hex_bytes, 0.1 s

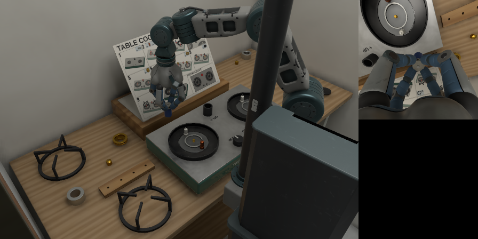R -53 636 854, -1 100 0, -89 -1 45, 19, tips 0 -19 157, 20 0 156, 0 19 157, -19 0 156. Base. Camera 832, -1 64 77, 100 2 0

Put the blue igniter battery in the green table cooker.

6D4752809800800800F88800800800800800800800800800800800800800800800
